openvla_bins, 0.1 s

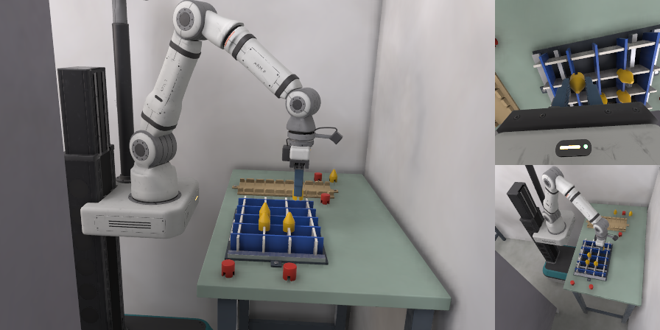R 132 63 1084, -2 96 28, -16 27 -95, 27. Camera 458, 2 -96 -27

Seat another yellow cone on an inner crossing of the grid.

122 135 122 127 127 127 0
